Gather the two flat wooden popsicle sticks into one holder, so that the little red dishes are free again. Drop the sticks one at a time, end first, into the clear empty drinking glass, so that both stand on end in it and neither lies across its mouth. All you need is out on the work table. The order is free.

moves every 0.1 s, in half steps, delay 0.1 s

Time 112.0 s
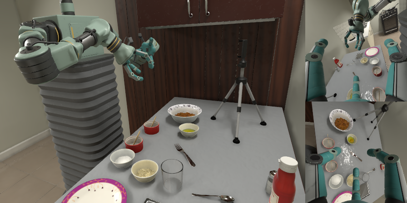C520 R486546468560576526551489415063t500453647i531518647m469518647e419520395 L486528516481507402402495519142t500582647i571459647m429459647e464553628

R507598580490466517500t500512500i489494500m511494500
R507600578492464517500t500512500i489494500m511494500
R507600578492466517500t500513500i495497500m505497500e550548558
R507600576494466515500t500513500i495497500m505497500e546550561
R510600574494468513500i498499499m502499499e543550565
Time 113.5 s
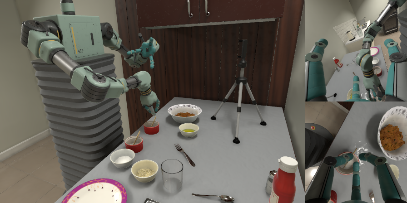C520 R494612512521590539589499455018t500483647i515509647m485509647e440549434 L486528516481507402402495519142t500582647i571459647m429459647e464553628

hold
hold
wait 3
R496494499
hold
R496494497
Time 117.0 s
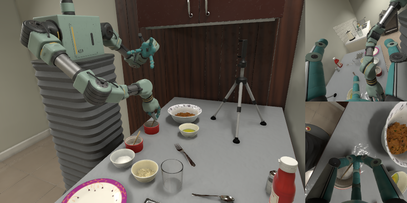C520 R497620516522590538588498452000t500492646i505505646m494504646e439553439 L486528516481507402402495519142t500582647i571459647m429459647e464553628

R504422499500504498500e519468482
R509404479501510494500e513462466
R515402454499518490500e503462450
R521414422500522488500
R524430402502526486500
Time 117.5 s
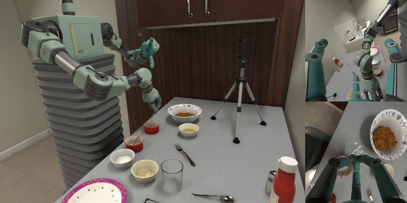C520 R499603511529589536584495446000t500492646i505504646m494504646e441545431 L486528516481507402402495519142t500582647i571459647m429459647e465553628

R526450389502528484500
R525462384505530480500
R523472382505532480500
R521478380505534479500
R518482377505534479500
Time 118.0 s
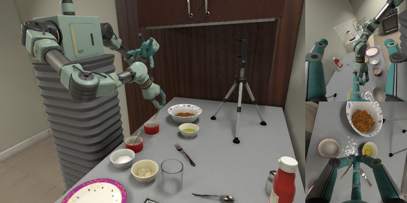C520 R506593486547583530569487429000t500492646i505504646m494504646e430543415 L486528516481507402402495519142t500582647i571459647m429459647e465553628

R516484377507534477500e422522452
R514484377510534475500
R512486376510534475500
R510486374510532475500
R510488374510530475500
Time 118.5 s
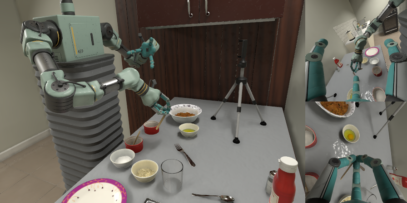C520 R510590462565573521548482414000t500492646i505504646m494504646e416547406 L486528516481507402402495519142t500582647i571459647m429459647e464553628

R508488374512530473500
R506488376512528473500
R504488375514528474500
R502490375512526475500
R502492375511522477500
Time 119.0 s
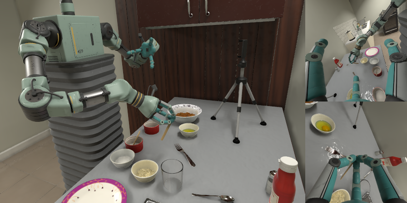C520 R513587431582556509522484404000t500492646i505504646m494504646e397551401 L486528516481507402402495519142t500582647i571459647m429459647e464553628

R504492375511520479500
R505494381511516481500
R506496390508514483500
R507498412
R507496434
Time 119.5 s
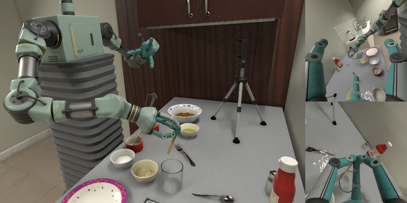C520 R515586404590543502507490401000t500492646i505505646m494504646e392549398 L486528516481507402402495519142t500582647i571459647m429459647e464553628

R505496462500502498500
hold
R498498500
hold
hold
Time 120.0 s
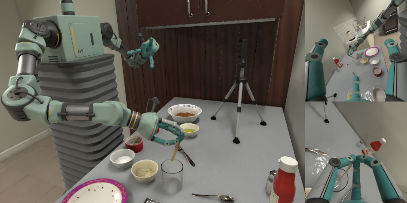C520 R516586398591542501505490401000t500492646i505504646m494504646e393547396 L486528516481507402402495519142t500582647i571459647m429459647e464553628

hold
hold
R497498504
hold
R497498504
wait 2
R496514501
R496530499
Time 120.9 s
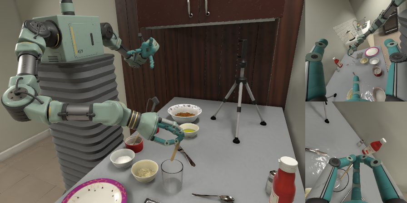C520 R516586398591542501505490401000t500492646i505504646m494504646e393547397 L486528516481507402402495519142t500582647i571459647m429459647e464553628

R490548499500500498500
R488554498
R484560498501500496500
R484560498
R484552498
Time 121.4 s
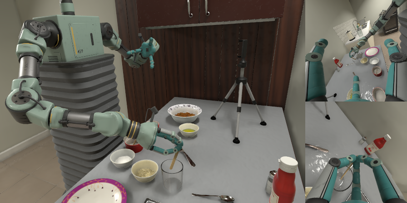C520 R514596398591541501505490401000t500492646i505504646m494504646e393551399 L486528516481507402402495519142t500582647i571459647m429459647e464553628

R486544498
R490526499
hold
hold
hold
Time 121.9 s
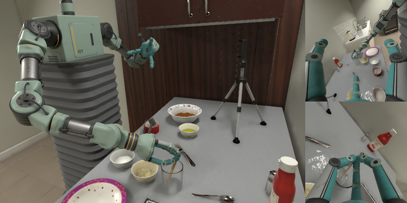C520 R512605397592540501505490401000t500492646i505505646m494504646e393553401 L486528516481507402402495519142t500582647i571459647m429459647e464553628

Rt500510495i489493493m511493493
Rt500503499i496497498m504497498
Rt500499500i501500500m499500500
Rt500498500i502501500m498501500
Rt500497499i503502499m497501499
Rt500497499i503502499m497502499
Rt500493499i508504500m493504500
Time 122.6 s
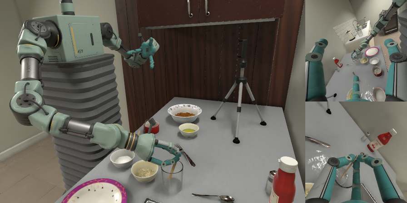C520 R512605397592540501505490401005t500488647i508506646m492506646e393553401 L486528516481507402402495519142t500582647i571459647m429459647e464553628

Rt500494500i507503501
Rm495502501
hold
R497494504
R492482515i501500500
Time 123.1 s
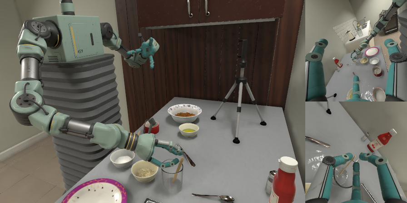C520 R512605397592540501505490401020t500482646i515509646m485509646e393553401 L486528516481507402402495519142t500582647i571459647m429459647e464553628

R482468530500500502500
R464456555497496506500
R451448574492490511500
R443454589487482518500e452500493
R442464593482476524500e471482480
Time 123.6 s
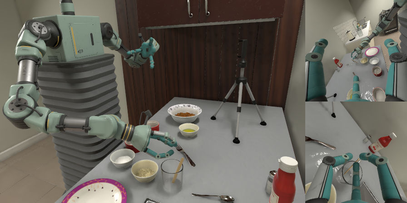C520 R506598407590544503509488401020t500482646i516509646m485509646e383557402 L486528516481507402402495519142t500582647i571459647m429459647e464553628

R445480591482472528500e488466472
R447488585482468528500
R450496580484466528500
R453498576484464528500
R453502574484464528500
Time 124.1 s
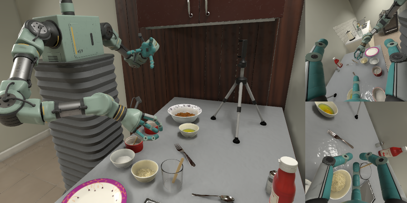C520 R494595426577562514534479408020t500482646i516509646m485509646e383549396 L486528516481507402402495519142t500582647i571459647m429459647e464553628

R456502570486464526500
R456506570488464527500
R457510573488462525500e548466489
R459514577488460525500e551472493
R458518579490460525500
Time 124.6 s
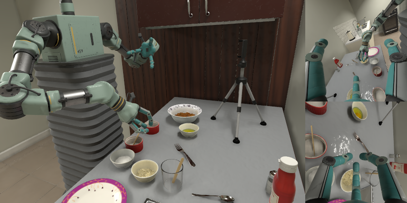C520 R485597441560576525559479422020t500482646i516509646m485509646e389543393 L486528516481507402402495519142t500582647i571459647m429459647e464553628

R457526587493460523500
R457536591495462521500
R460552593495468518500
R467560588498476514500
R476558571499486508500
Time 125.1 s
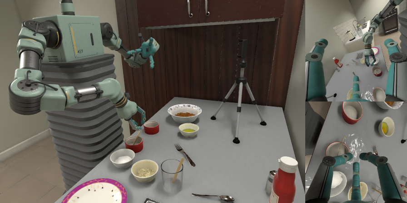C520 R475605462536587534583487445020t500482646i516509646m485509646e402544397 L486528516481507402402495519142t500582647i571459647m429459647e465553628

R485548550
R492528527
hold
hold
hold
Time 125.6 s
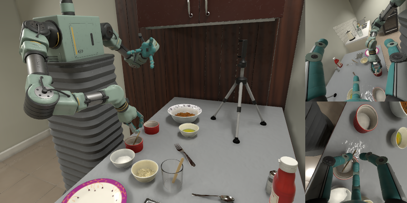C520 R472614471532588535585489449020t500482646i516509646m485509646e404548401 L486528516481507402402495519142t500582647i571459647m429459647e465553628

hold
hold
R498498498
hold
hold
R496496497
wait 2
R498498500
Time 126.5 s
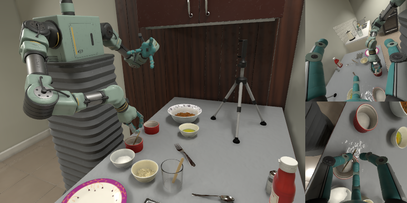C520 R472614470532588536585489449020t500482646i516509646m485509646e404548401 L486528516481507402402495519142t500582647i571459647m429459647e465553628

R500504502
R501514504
R503522508
R503528510
R505528511
R505526511
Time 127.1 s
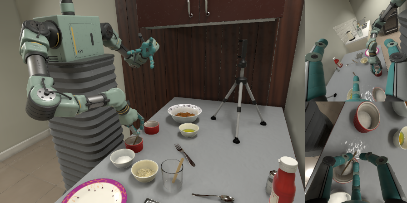C520 R473619472532588536585489449020t500482646i516509646m485509646e405551403 L486528516481507402402495519142t500582647i571459647m429459647e465553628

R505520509
hold
hold
R498498500
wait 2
Rt500504500i497498500m504498500
hold
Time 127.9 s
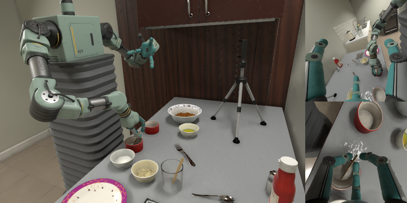C520 R474622473532588536585489449020t500482646i516509646m485509646e406553405 L486528516481507402402495519142t500582647i571459647m429459647e465553628

Rt500504500i496498500m504498500
Rt500504500i496498500m504498500
Rt500504500i496498500m504498500
Rt500504500i496498500m504497500
Rt500504500i496497500m504497500
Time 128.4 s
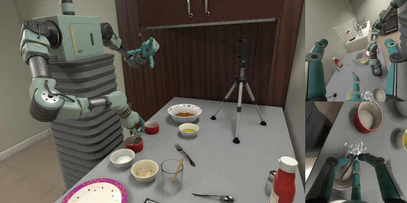C520 R474622473532588536585489449008t500488646i511506646m490506647e406553405 L486528516481507402402495519142t500582647i571459647m429459647e465553628

Rt500501500i496497500m504497500
Rt500499500i496497500m500500499
Rt500502499i499499499m502498499
Rt500508496i494496495m508495495
Rt500513494i488492491m514492491
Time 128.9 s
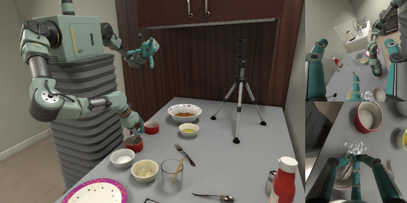C520 R474622473532588536585489449003t500489647i507504647m493504647e406553405 L486528516481507402402495519142t500582647i571459647m429459647e465553628

Rt500514493i484490489m516490489
Ri485491490
R498490500
R500476502
R502458502500502498500
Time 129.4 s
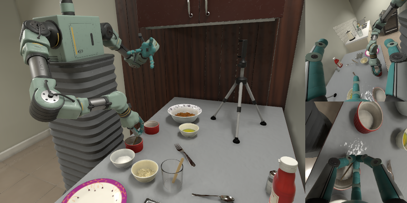C520 R474621473532588536585489449000t500491646i506504646m495504646e406552405 L486528516481507402402495519142t500582647i571459647m429459647e465553628

R502440502500506498500
R508420497501512494500
R516402486503518490500
R529400468504526486500
R542410445505530482500
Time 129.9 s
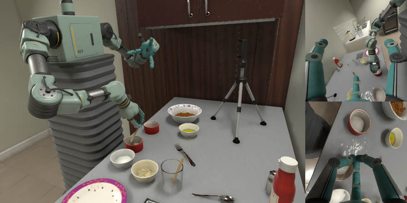C520 R477605472539586534580486442000t500491646i506504646m495504646e406546401 L486528516481507402402495519142t500582647i571459647m429459647e465553628

R551428426507534481500
R555442413507536479500
R554454409509536477500
R550464406509534477500
R546472406512534475500
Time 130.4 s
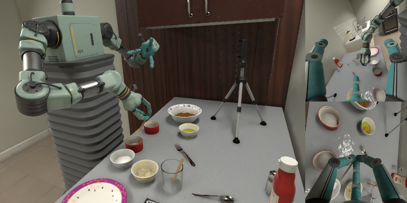C520 R488592457557578526562480424000t500491646i506504646m495504646e401543397 L486528516481507402402495519142t500582647i571459647m429459647e465553628

R544476405514534476500
R542480405514534474500
R542482405514532474500
R538486402514532474500
R539486400516530474500
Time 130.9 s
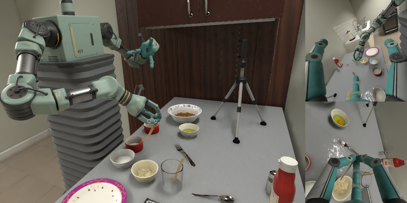C520 R499587436575564516537479409000t500491646i506504646m495504646e391546395 L486528516481507402402495519142t500582647i571459647m429459647e465553628

R539488397516530472500
R542490393516528472500
R542492393516526474500
R541494397513522478500
R537496410510516483500
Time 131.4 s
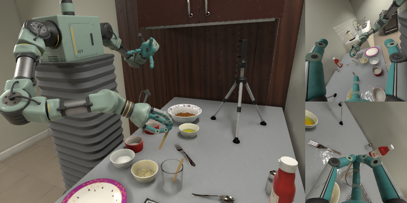C520 R510584410589545504511488401000t500491646i506504646m495504646e388551398 L486528516481507402402495519142t500582647i571459647m429459647e465553628

R532496432506508489500
R522496457
R511496479
hold
hold
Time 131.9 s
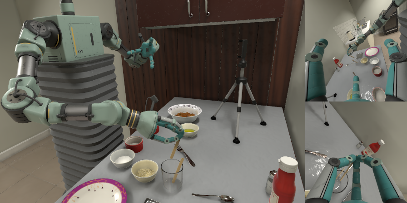C520 R516584398592539501505491401000t500491646i506504646m495504646e392548397 L486528516481507402402495519142t500582647i571459647m429459647e464553628

hold
hold
hold
R497498504
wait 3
R498514502
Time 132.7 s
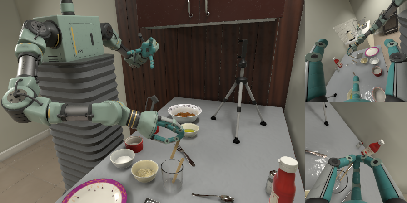C520 R516584398592539501505491401000t500491646i506504646m495504646e392549397 L486528516481507402402495519142t500582647i571459647m429459647e464553628

R496532501500500498500
R490554499501500496500
R486560496499500494500
R482566495
R482566497
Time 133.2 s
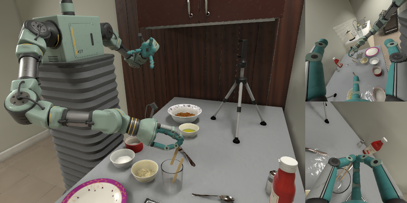C520 R515593398593537501505490401000t500491646i506504646m495504646e392553400 L486528516481507402402495519142t500582647i571459647m429459647e464553628

R484558498
R488548498
R492528499
R494512501
hold
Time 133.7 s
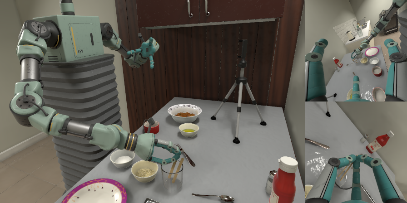C520 R512604397593536501505490401000t500491646i506504646m495504646e393554402 L486528516481507402402495519142t500582647i571459647m429459647e464553628

hold
hold
Rt500510495i489493493m512493493
Rt500503499i496498498m504497498
Rt500499500i501500500m499500500
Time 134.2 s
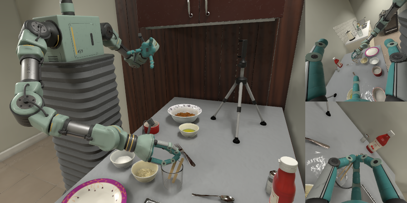C520 R512605397593536501505490401000t500490647i506504646m494504646e393555402 L486528516481507402402495519142t500582647i571459647m429459647e464553628

Rt500498500i502501500m498501500
Rt500497499i503501499m497501499
Rt500497499i503502499m497502499
Rt500495499i505503500m494503500
Rt500497500i504502501
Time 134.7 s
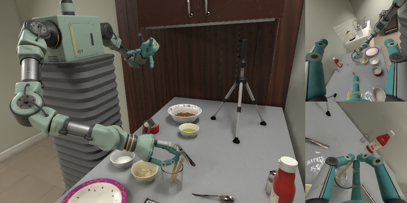C520 R512605397593536501505490401008t500486646i510506645m491506645e393555402 L486528516481507402402495519142t500582647i571459647m429459647e464553628

hold
Ri502501501
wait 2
R494474501t500491500i508505500m492504500
R488448502500500502500t500483500i515509500m484509500
R476420501500500514500t500476500i521512500m478512500
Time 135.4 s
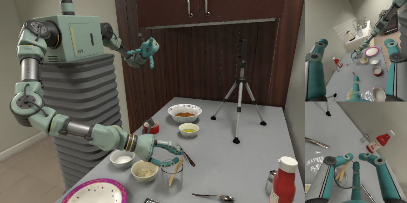C520 R512603397593537501505490401024t500479646i517510646m483510646e391554401 L486528516481507402402495519142t500582647i571459647m429459647e464553628

R465406501500500526500t500479500i520511500m480511500
R458404500501500536500m487507500
R453410501500500540500
R449422501500500542500
R445428500499500538500
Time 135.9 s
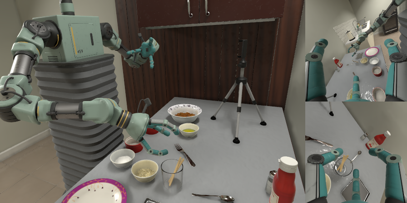C520 R504585397583556501507491401074t500455646i539522647m461522646e385540391 L486528516481507402402495519142t500582647i571459647m429459647e464553628

R449442501500500530500
R457454502501500522500
R471474502
hold
hold
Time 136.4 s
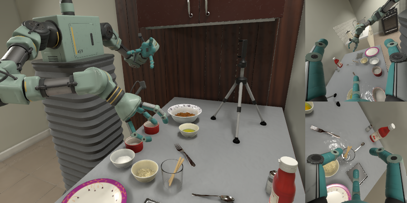C520 R495575397571570500508492401075t500454646i539523646m461522646e383530386 L486528516481507402402495519142t500582647i571459647m429459647e465553628

hold
hold
R500496502
hold
R500494500
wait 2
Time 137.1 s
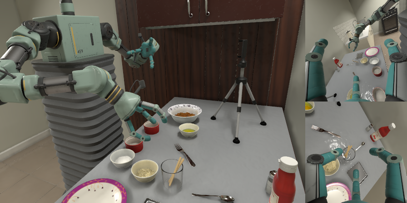C520 R495575397571570501508493401075t500454646i539523646m461522646e383530386 L486528516481507402402495519142t500582647i571459647m429459647e464553628

hold
hold
hold
hold
hold
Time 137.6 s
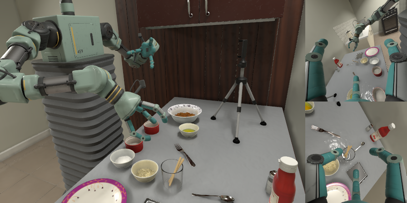C520 R495574397571570501508493401075t500454646i539523646m461522646e383530386 L486528516481507402402495519142t500582647i571459647m429459647e464553628

hold
hold
hold
hold
hold
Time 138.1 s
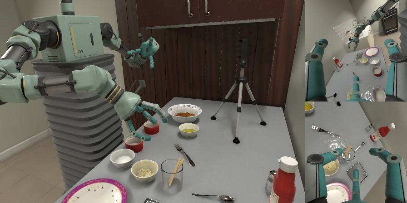C520 R495574397571570501508493401075t500454646i539523646m461522646e383530386 L486528516481507402402495519142t500582647i571459647m429459647e464553628

done
